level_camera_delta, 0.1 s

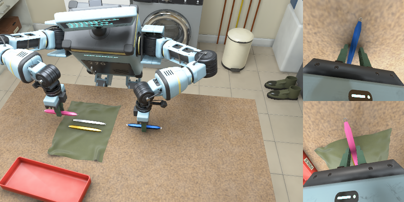R -402 910 848, -1 100 1, 14 -1 99, 19. L -27 979 826, 0 100 1, -11 1 -99, 33. Base. Camera 995, 0 70 71, 100 -1 0

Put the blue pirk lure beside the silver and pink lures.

R562498480499502500489 L500500500501500500475 B500500500
